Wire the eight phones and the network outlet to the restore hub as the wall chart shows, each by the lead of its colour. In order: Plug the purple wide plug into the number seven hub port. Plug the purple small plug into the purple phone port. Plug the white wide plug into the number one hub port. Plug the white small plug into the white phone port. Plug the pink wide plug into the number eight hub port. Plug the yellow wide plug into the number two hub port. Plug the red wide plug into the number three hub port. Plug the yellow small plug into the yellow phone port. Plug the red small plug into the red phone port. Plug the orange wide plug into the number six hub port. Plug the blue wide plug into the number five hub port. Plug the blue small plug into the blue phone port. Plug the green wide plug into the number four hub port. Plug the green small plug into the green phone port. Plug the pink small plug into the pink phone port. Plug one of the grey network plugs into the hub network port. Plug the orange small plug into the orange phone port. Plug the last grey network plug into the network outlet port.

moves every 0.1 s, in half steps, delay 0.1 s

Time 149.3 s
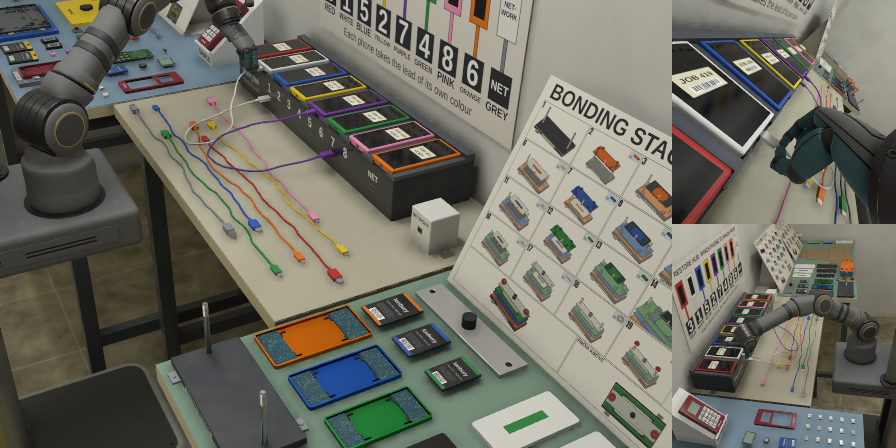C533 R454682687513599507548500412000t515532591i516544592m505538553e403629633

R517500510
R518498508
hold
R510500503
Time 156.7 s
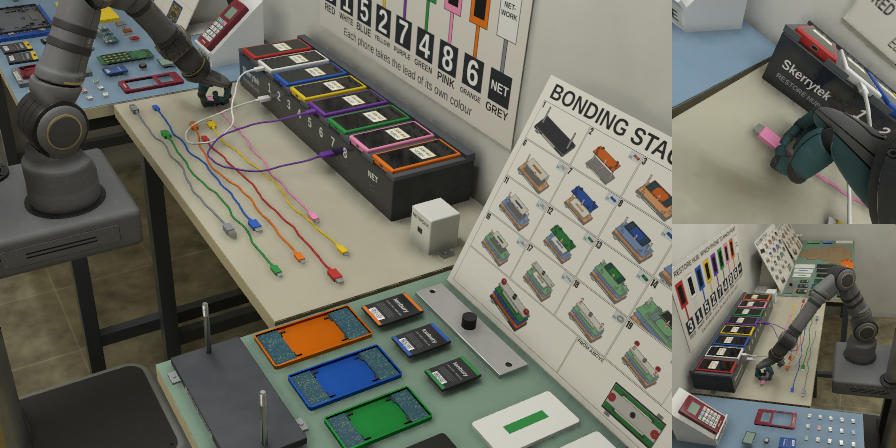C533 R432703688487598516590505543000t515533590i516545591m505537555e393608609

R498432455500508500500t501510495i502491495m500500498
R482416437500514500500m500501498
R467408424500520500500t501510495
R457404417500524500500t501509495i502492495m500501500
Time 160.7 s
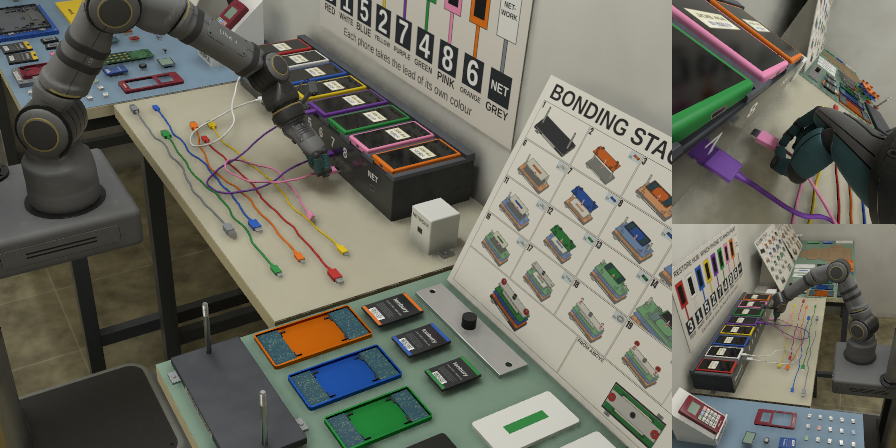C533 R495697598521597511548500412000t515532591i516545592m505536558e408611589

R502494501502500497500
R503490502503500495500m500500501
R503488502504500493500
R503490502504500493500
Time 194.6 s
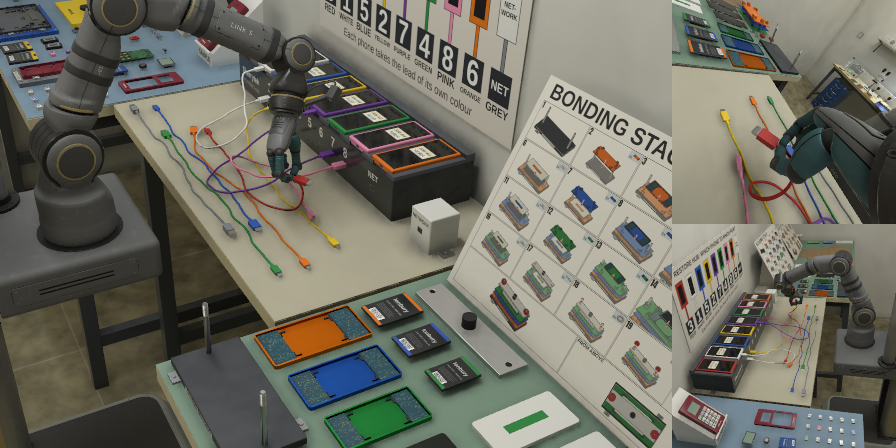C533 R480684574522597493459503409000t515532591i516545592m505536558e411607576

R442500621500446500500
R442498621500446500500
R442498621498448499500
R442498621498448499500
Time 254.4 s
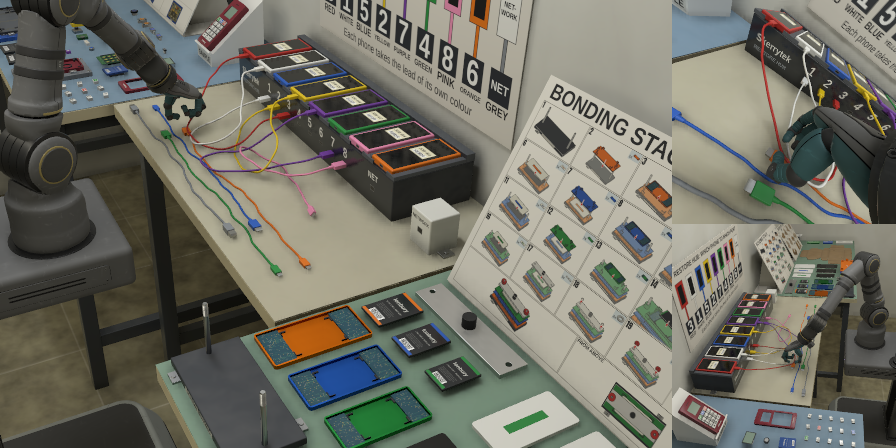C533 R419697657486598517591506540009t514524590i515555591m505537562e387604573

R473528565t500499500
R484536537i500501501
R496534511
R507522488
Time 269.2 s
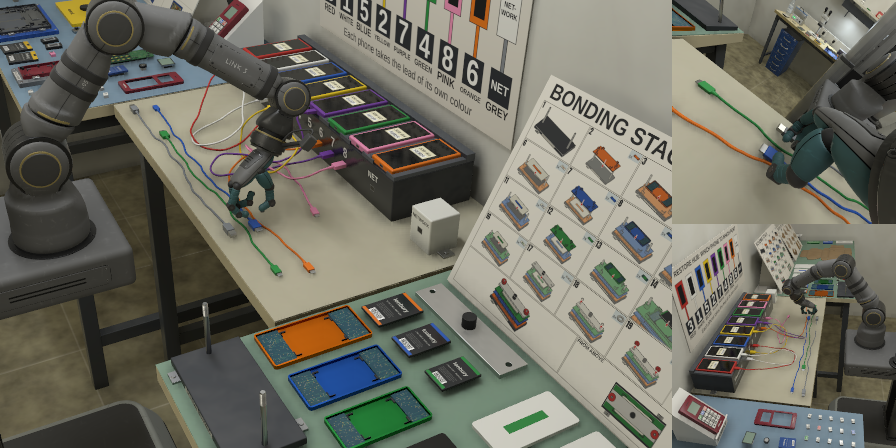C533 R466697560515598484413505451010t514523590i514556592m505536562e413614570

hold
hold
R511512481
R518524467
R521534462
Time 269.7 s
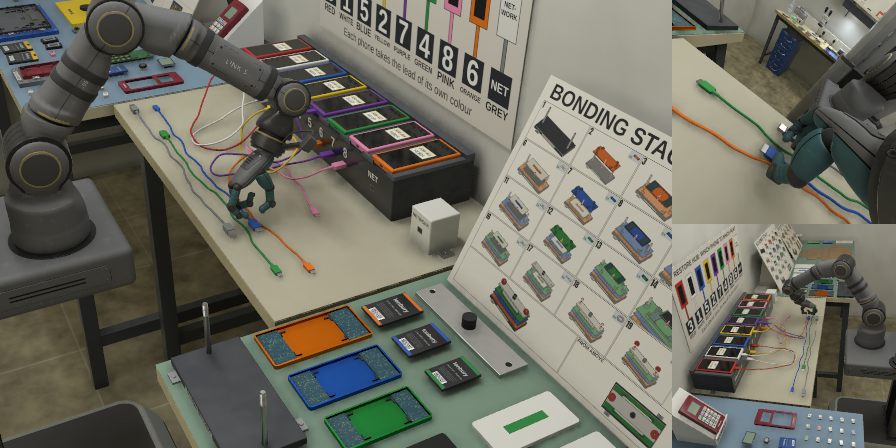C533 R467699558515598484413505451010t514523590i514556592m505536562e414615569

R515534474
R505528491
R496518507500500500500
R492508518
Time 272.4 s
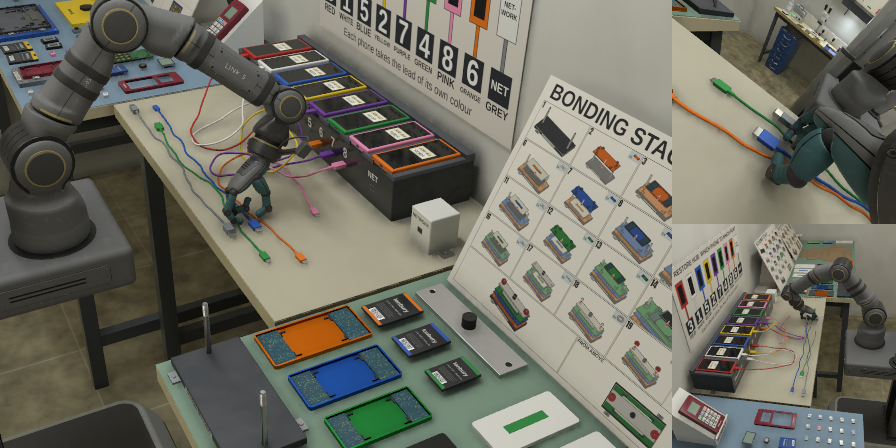C533 R464703565514598484413505451013t515522590i514559593m505536562e413616575

Ri499500499
Rt500502500i500496499
Rt500504501i501493499
R499500497
Rt500502500i501494499
Rt500501500
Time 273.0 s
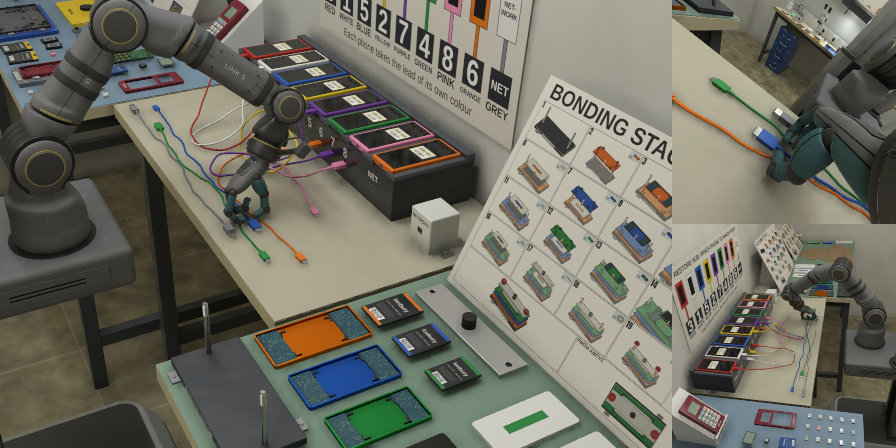C533 R464703565515598484413505451006t515526591i515553592m505536562e413616575

R499498497t500501500
Rt500502500
R500504500t500498500
R500508500t500504497i501494497m500500499
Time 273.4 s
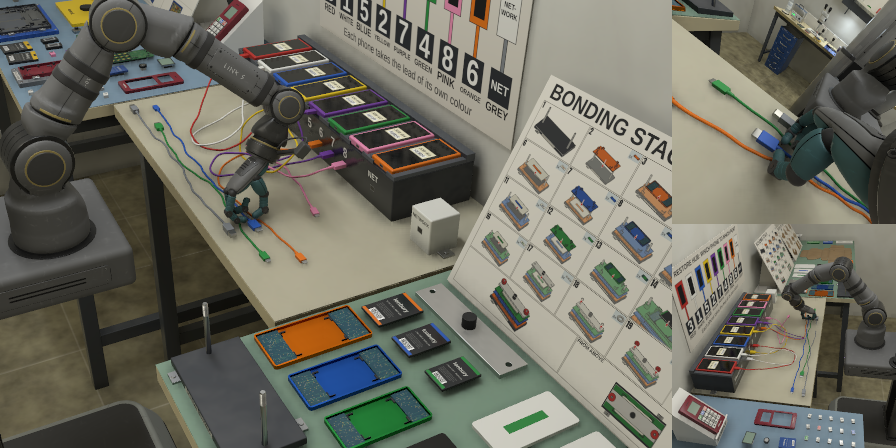C533 R464703564515598484413505451004t515527591i515551592m505536562e413615575

R500510500t500501500i500499500m500501500
R501510498t500504498i500496498m500500499
Rt501509496i501493496m500500498
Rt500501501i500502501m500500501
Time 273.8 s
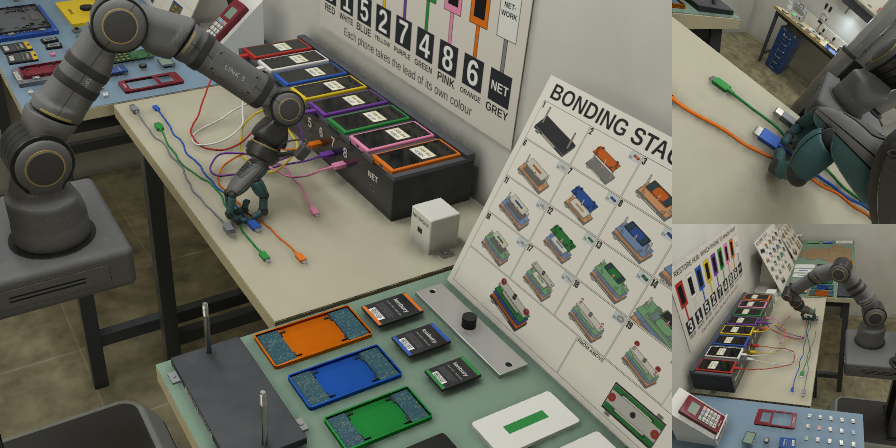C533 R464704564515598484413505451000t515529589i516546590m505537561e413616575

Rt500500502i499505502m500500501
Ri499506503
Rt500498503i499506503
Rt499498503
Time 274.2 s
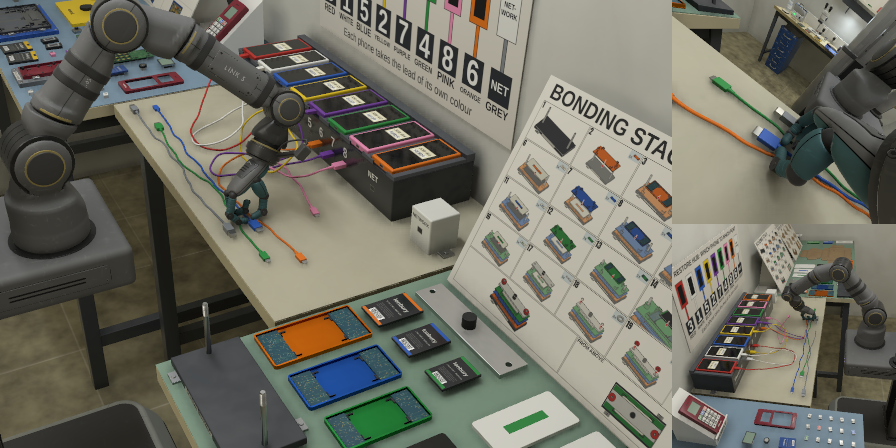C533 R464704564515598484413505451000t515531589i515549591m505537562e413616575

Rt500501502i500500502
R497506496t499503501i500496500
R495506497t500504501i501495500
Rt500499500i501494499
R495508497i501494499
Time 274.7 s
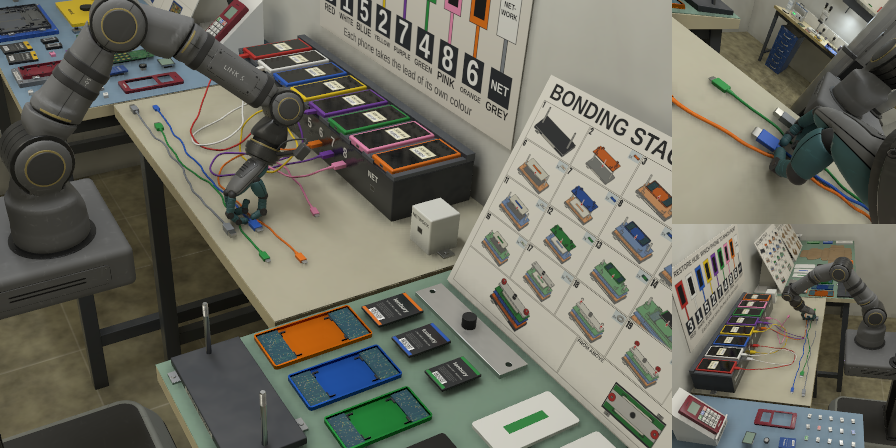C533 R463704564515598485413506451000t515530591i516547592m505537562e413615575

R496508495i500495499
Rt499500500i500495499
hold
Rt500506499i501496498m500500499
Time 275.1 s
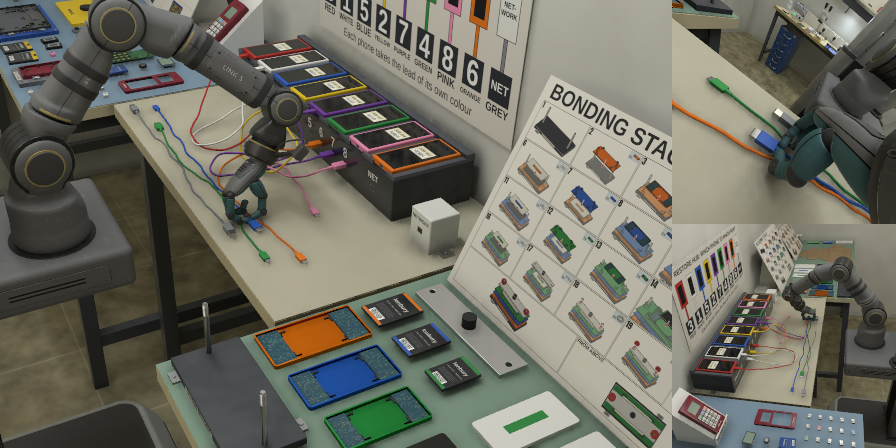C533 R463704564515598484413506451000t515527590i516542592m505537562e413615575

hold
Rm500500498
Rt500507498
R499506497i500496497m500500498
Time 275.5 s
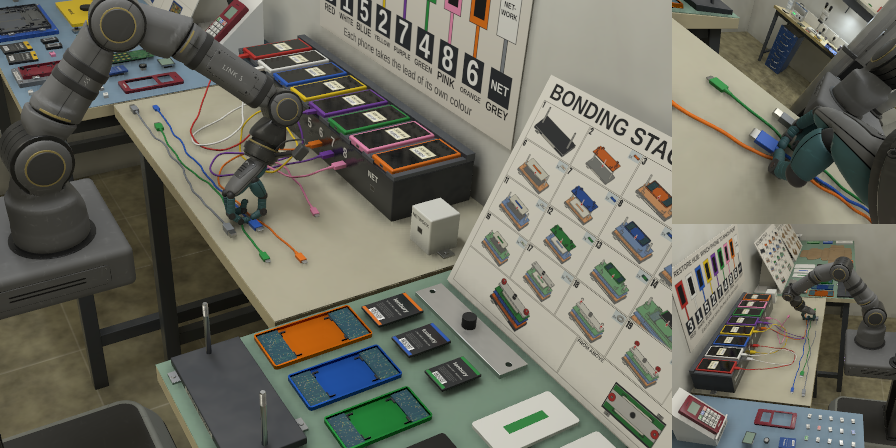C533 R463704564515598485413506451000t515528590i517541591m505537561e413615575

Rt500508498
Rt500508497i501495496
hold
Rt500509497i501494496m500500499
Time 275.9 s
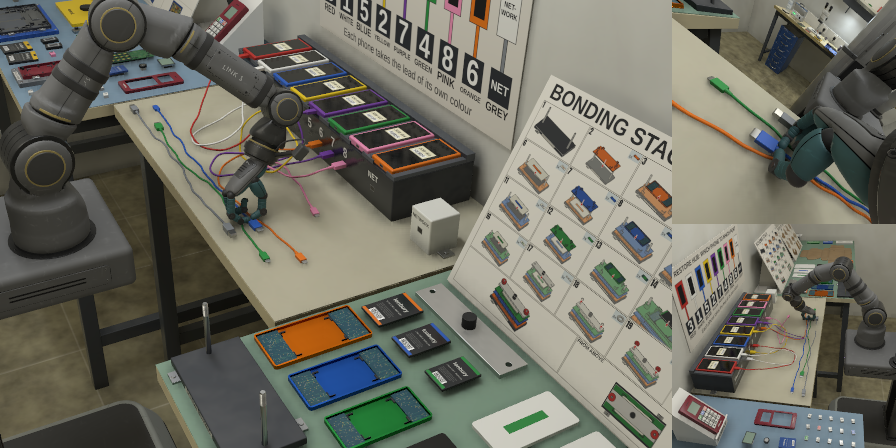C533 R463704564515598485413506451000t515528590i518541591m505537559e413615575

R501506498t500506498i499498497m499500500
R502506501t500498500i498507499m500500502
R503506502t499494501i498515501m500500504
R505506503t499492502i497516501m500500503
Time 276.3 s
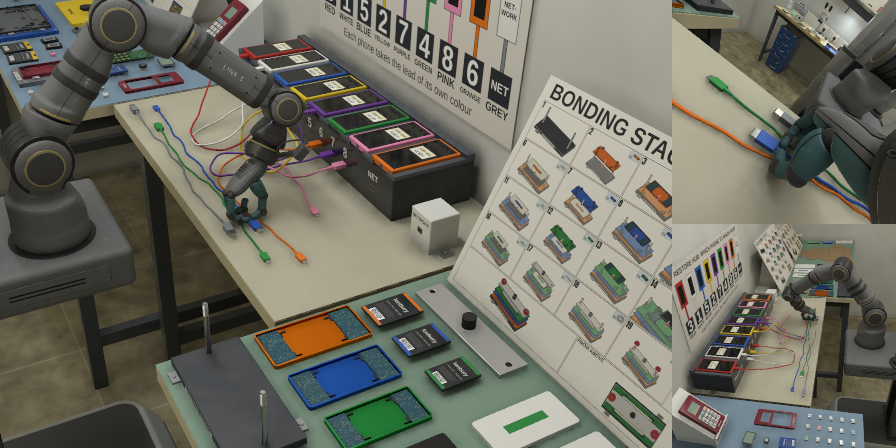C533 R463704564515598484413506451000t515528589i516544590m505536560e413615575

R507504504t499491501i498515501
R509504505t499491502i498511501
R509504505t499491502i498508501
R507504504
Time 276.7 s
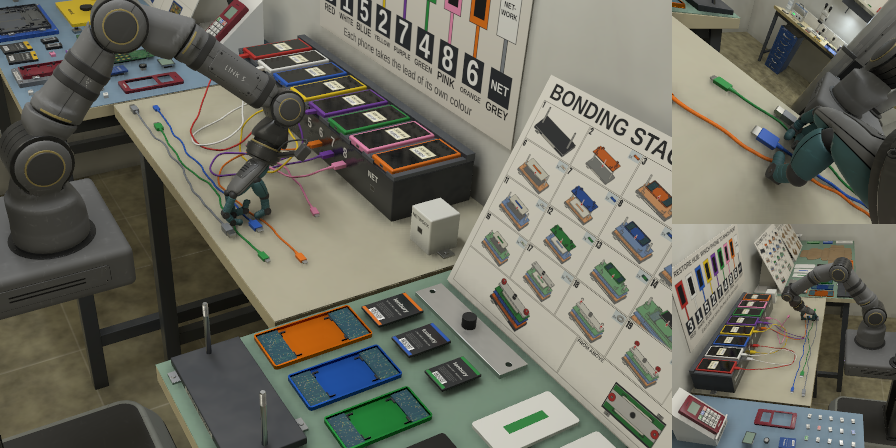C533 R464704565515598484413505451013t514523589i514560591m505536562e413616575

Rt499493503
Ri499501501
R503506502i499500501
Ri499499501
Ri499498501
Ri500498501
Rt499495503i500497501
R505506503
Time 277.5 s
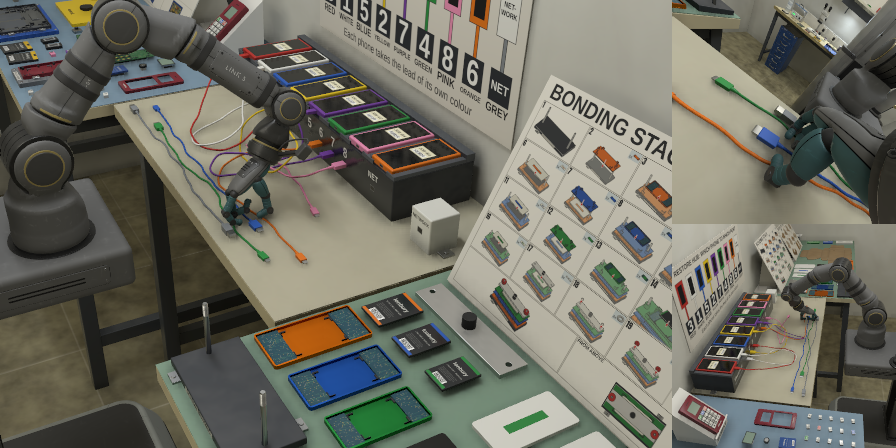C533 R464704565515598484413505451016t514520590i514561592m505537562e414616575

Ri500496500
R503502502t500500501i501495500
R502494501t500502500i501494500
R498488499499498502500t500502500i501494500
R497486496499494502500t500503500
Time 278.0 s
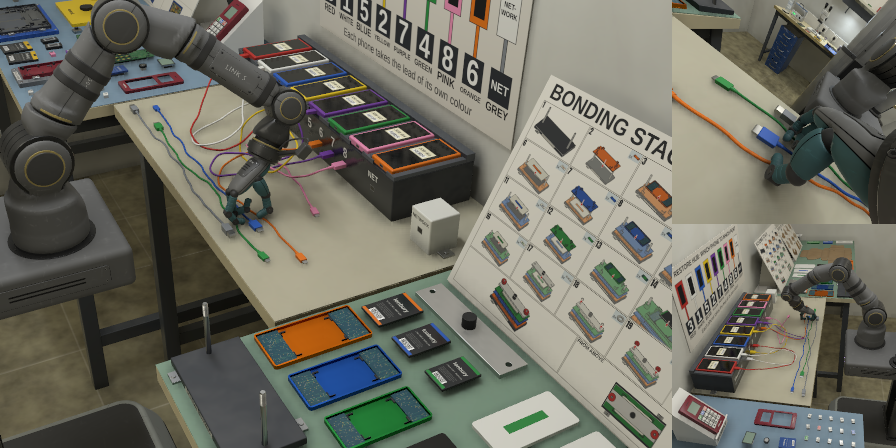C533 R464703565515598485413506451012t515522591i514556592m505536562e414616575

R497492494500492500500
Rt500503500
R499504497t500501499i501496498
R501508498t500499500i500500499
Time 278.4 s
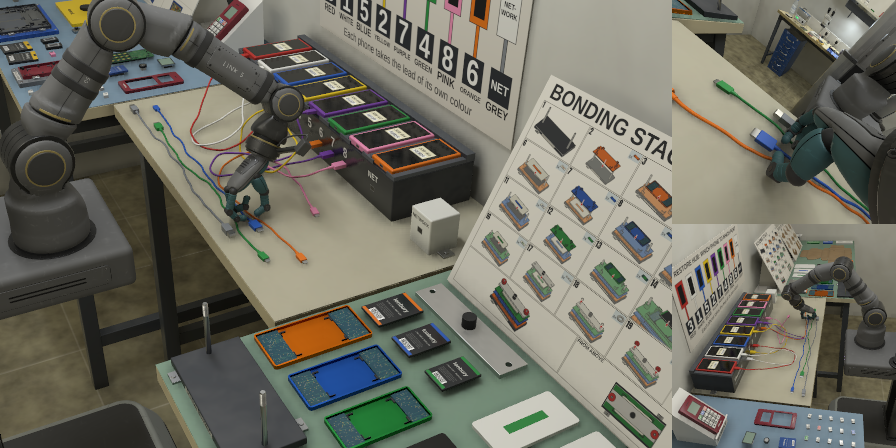C533 R464702564515598485415505448007t515525591i515552592m505536562e412615575

R500514500t500501500
R500514500i499502501
R500512500
hold
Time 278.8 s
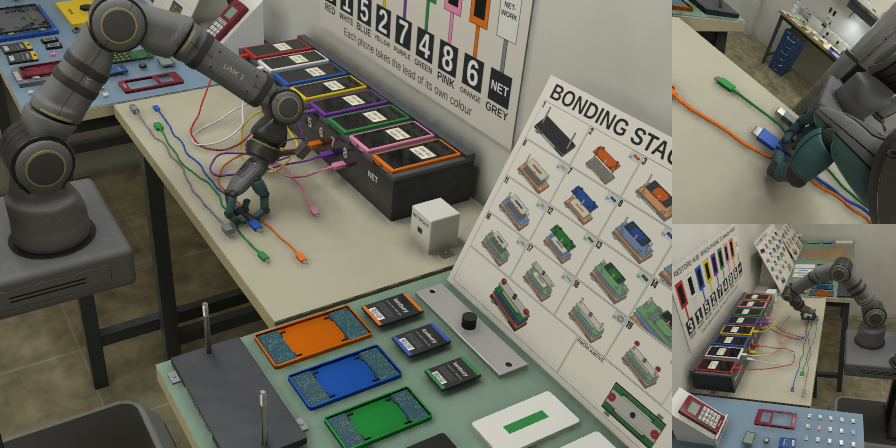C533 R464704564515598485415505448006t515526591i515552591m505537562e413615575

hold
R502506501t500499500i500502500
Rt499494501i499508500
R504504500t499493501i499509500
R506504501t498492501i498509500
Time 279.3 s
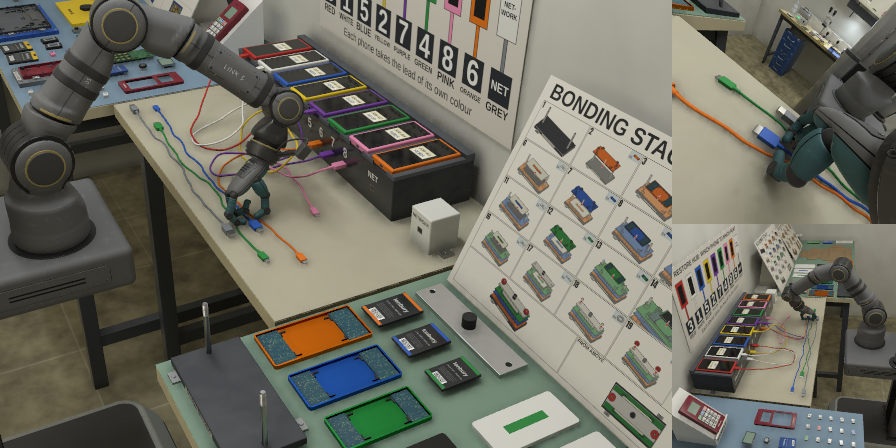C533 R464704565515598485415505448008t515525589i515555591m505537562e413616575

Rt498492502
R503502502t499493502i499504500
R503494502t499494502
R503488502
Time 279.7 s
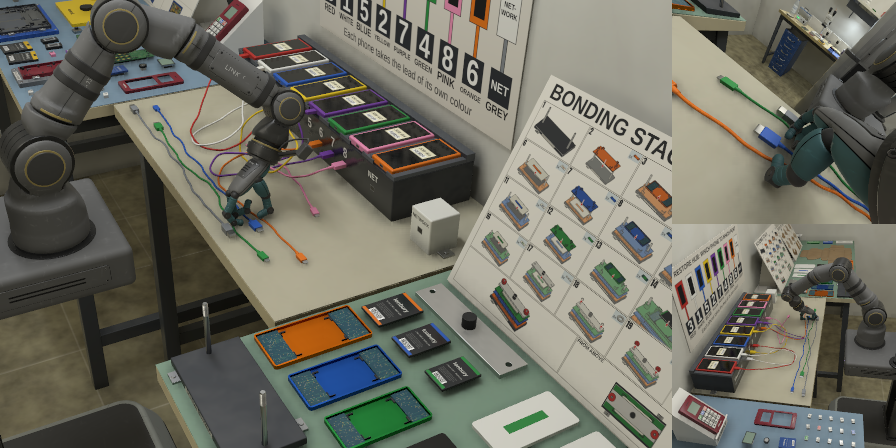C533 R464704565515598485415505448016t514520589i514562591m505537562e413616576

R503486502i500499501
R502488501t500501500i500497500
Rt501503500
Rt501504500i500497500
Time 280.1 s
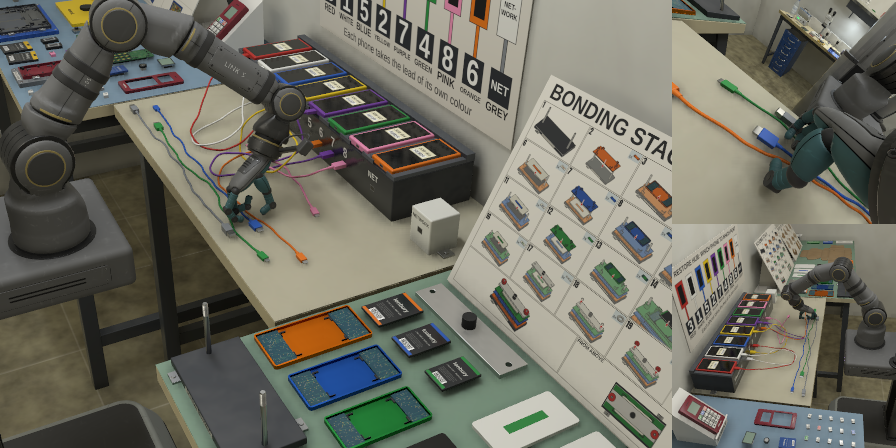C533 R465702565515598485415505448019t513517591i514561591m505537562e413615575

hold
R501500498i500499500
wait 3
R497500498500498500500t500504499i500495500
R493500496500496500500
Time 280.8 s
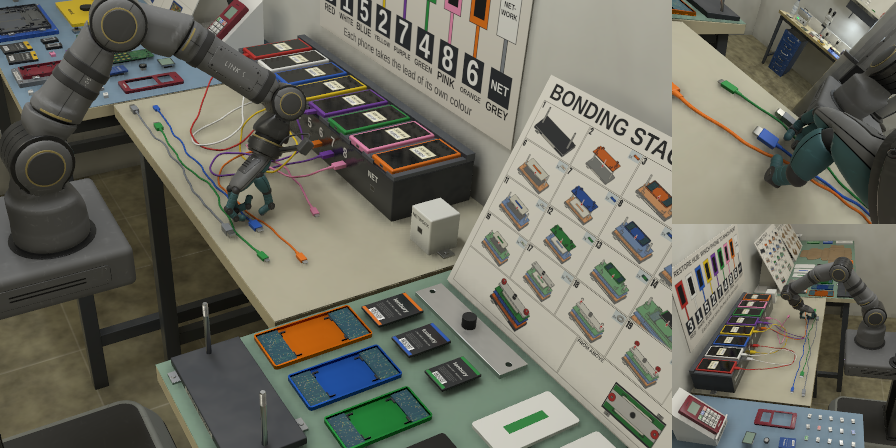C533 R465702565515598485415505448015t514520591i514559591m505537562e413615575

R492500493
R492502493500496500500t500502500i500496500
R494508494t500502500
R495512497500496500500i500498500
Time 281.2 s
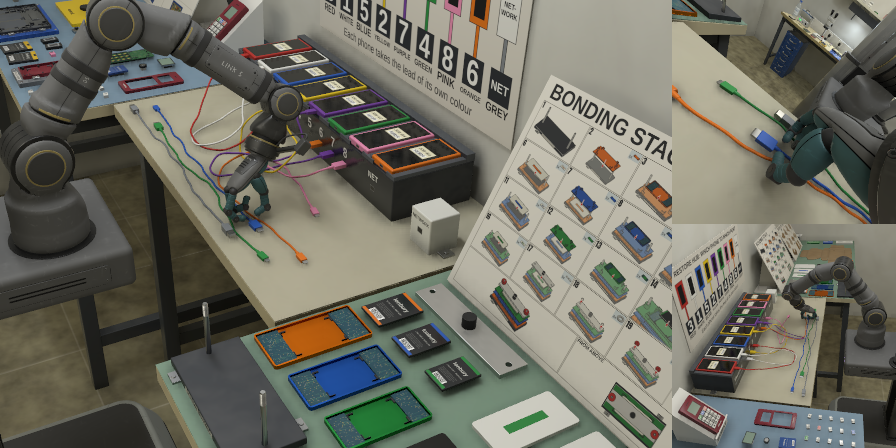C533 R464702564516598485416505446008t514524590i515553592m505536562e412614575

R493510496500494500500t501500500
R490508494500492500500t501503499i501495498m500500499
R490506492t500501500i500499500m500500501
R494506494t500503499i501497499m501500500
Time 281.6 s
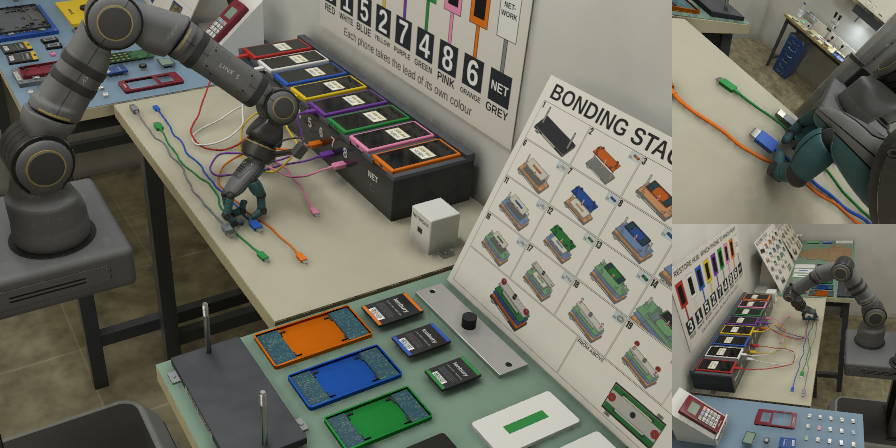C533 R462704563516598486418505443004t515526590i515550591m505536562e411614575

R497506496t500500501i500503501m500500501
Rt500500501i499503501
Ri499504502
Ri499505502
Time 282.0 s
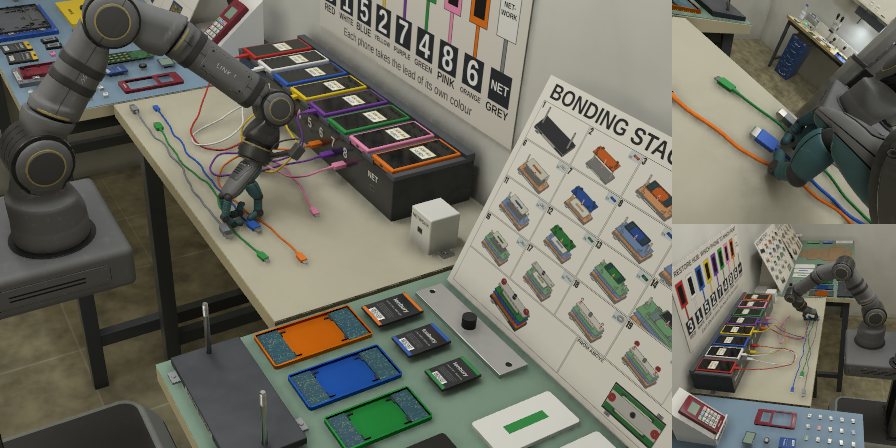C533 R462704563516598486418505442003t515527590i515549590m505536562e411614575

hold
Ri500500502
R501502498i500497501
R503502499i500496501
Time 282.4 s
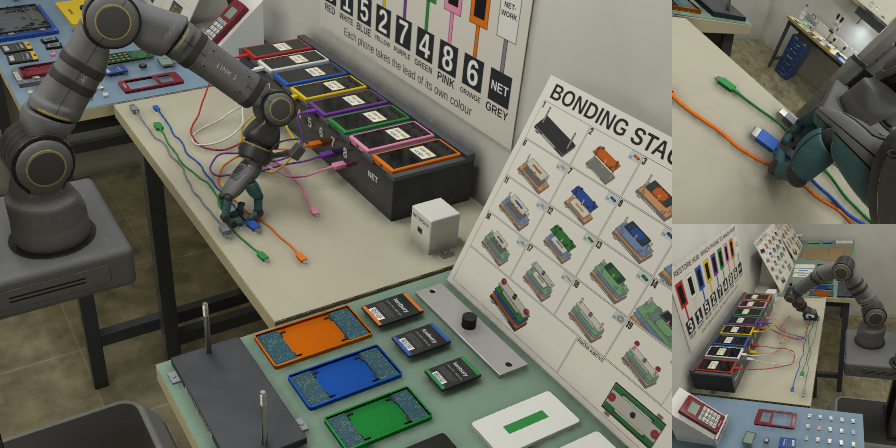C533 R462704563516598486418505442003t515527590i515549591m505536563e411614575

Ri500496500
Ri501495500
hold
Ri501495500
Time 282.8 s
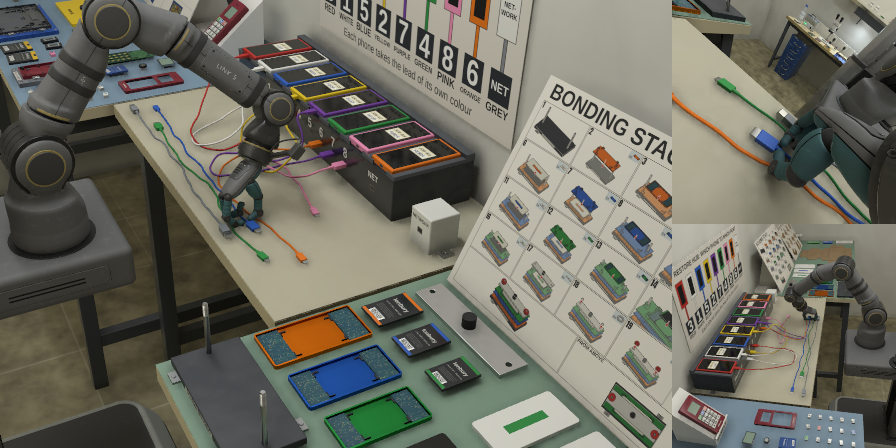C533 R462704563516598486418505443001t515527591i516544592m505536563e411614575

Ri500496499
Ri500496499
Rt500505498i500497498
Rt501513494i502490493m500500498
Rt503520489i504484487m500500497
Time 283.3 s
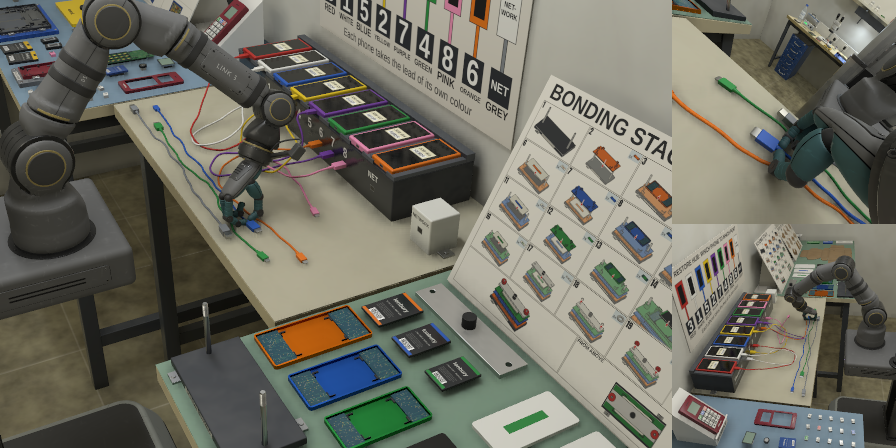C533 R462704563516598486418505442000t515527590i516542591m505536563e411614575

Rt503521487i504483485
Rm500500497
Rt502518489i504484487m500500497
R500496500t502517491i503485489
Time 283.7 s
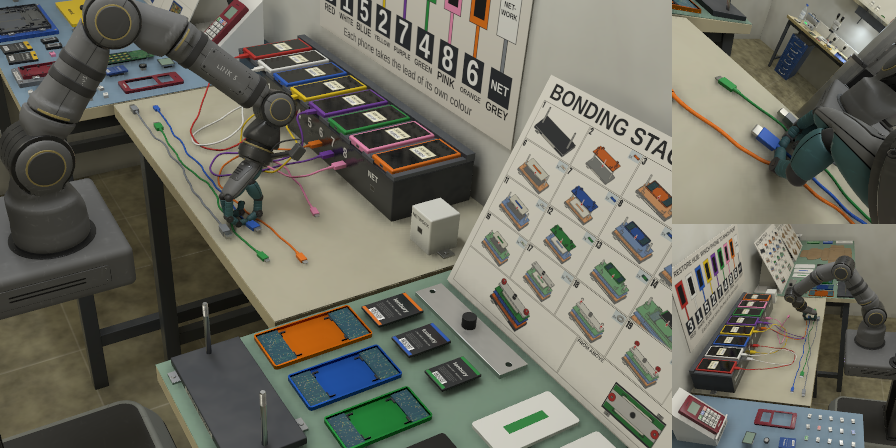C533 R462704563516598486418505442000t515530590i516541591m505536559e411614575

R502488501t502519489i504483487m500500497
R501472507
R498456520500496500500t502515492i503486490m500500497
R497452542499480502500t501511495i502490493
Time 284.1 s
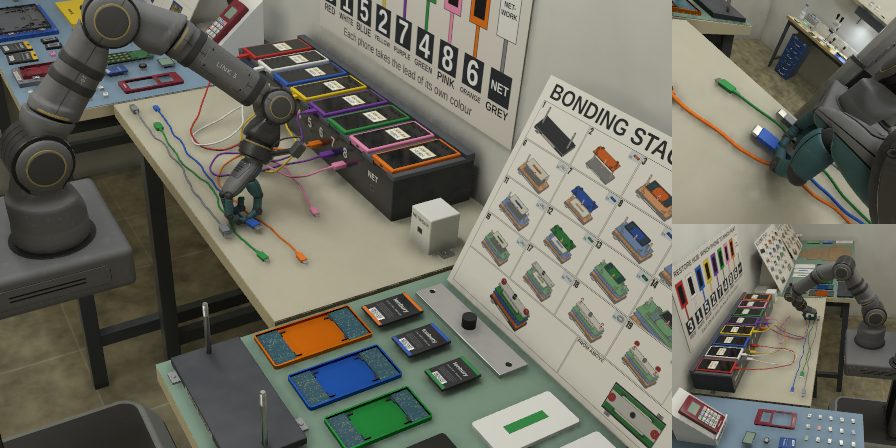C533 R462702563516598486418505443000t515530590i516542592m505537556e410613574

R495456563499464502500m500500498
R495468575497448501500m500501498
R495478579497440501500
R496486578497434501500
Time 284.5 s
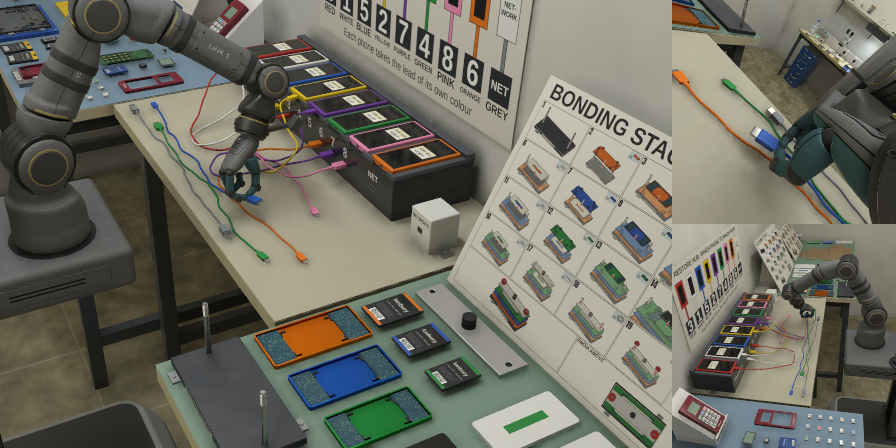C533 R461695572518598488429505429000t515530591i516542592m505537553e405611575

R496490578497434501500
R497490576498434499500
R497490576498434499500
R496490578498434499500
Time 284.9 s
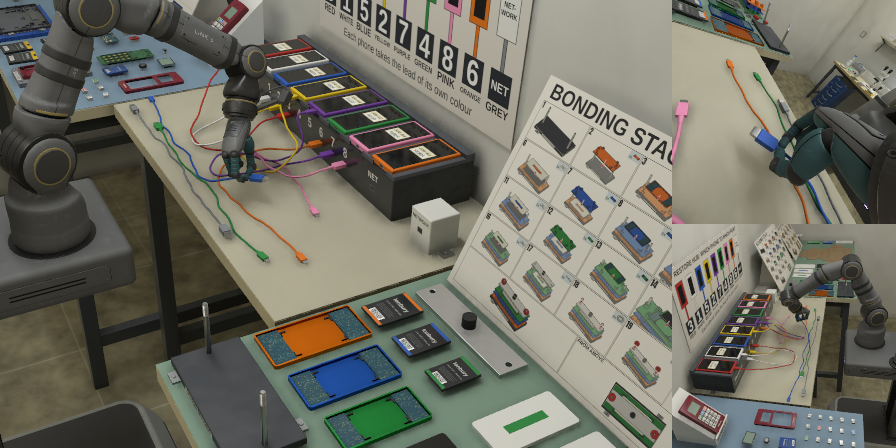C533 R460693588522598495466503406000t515530591i516542592m505537553e399609577

R496492578498434499500
R496490578498434499500
R497490576498434499500
R500492578498434499500
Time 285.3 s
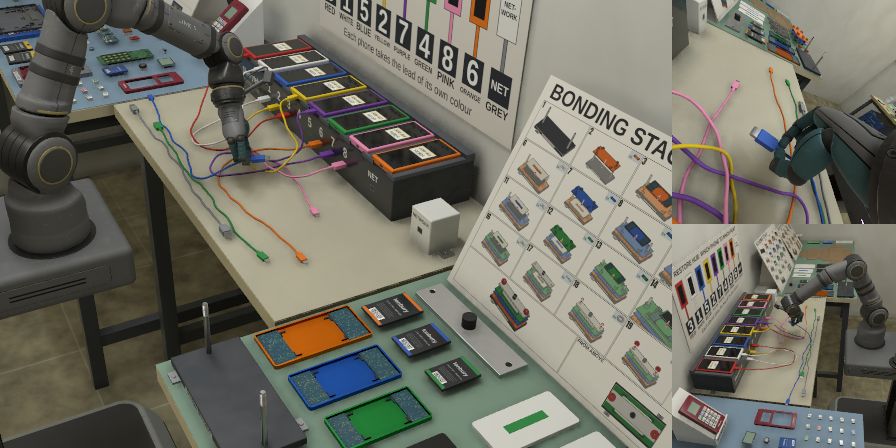C533 R460691600523597502500502400000t515530591i516542592m505537553e396608578

R507496582499436497500
R520502584499444497500
R533510580499456497500
R546520569501472498500
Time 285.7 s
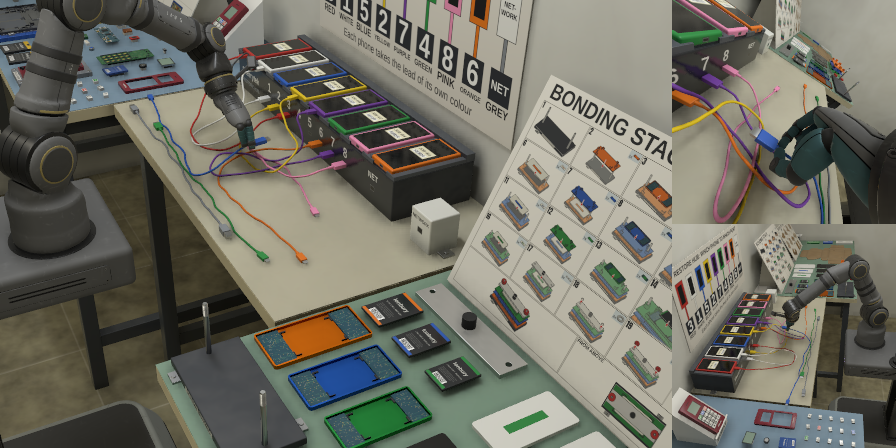C533 R460690614521597509537501407000t515530591i516542592m505537553e395608579

R553526557t502513493i503488491
R557526545t502515491i503486489
R557524538t502517489i504484487
R551518531500500500500t502519488i504483485
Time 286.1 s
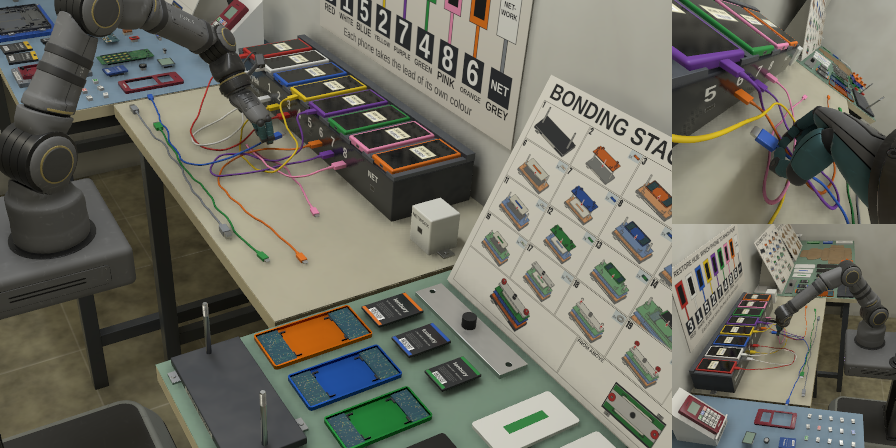C533 R468694625521597512548500412000t515530591i516542592m505537552e400614587

R544512524t503521486i505482483
R530506517i505481483
R518504508t503520487i505482484
Rt502518489i504484486
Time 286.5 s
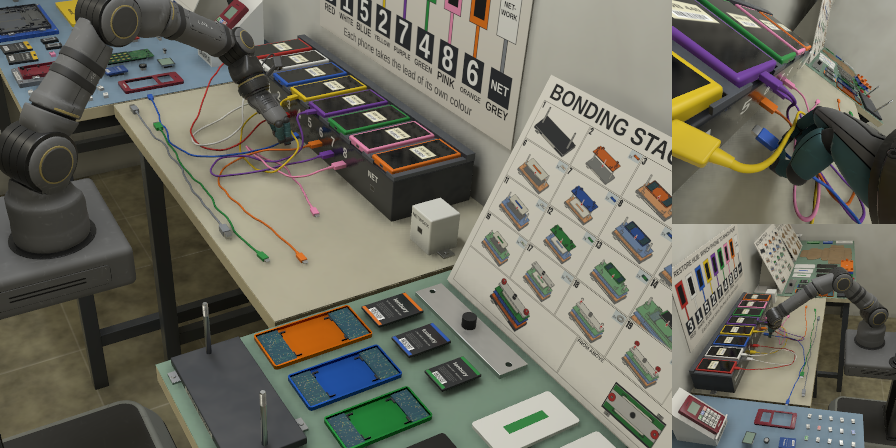C533 R476697630520597511548500412000t515530591i516542592m505537552e405620592

Rt502514492i503487490m500501499
Rt501511494i502490492
hold
Rm500500501
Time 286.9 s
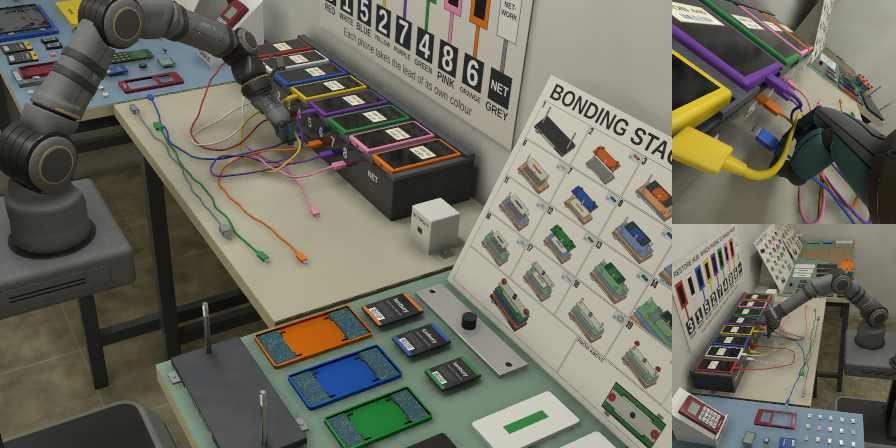C533 R477697630521597511548500412000t515530591i516542592m505538552e406620592

hold
R506498501498500503500
R512498502496500507500
R516498504496500507500
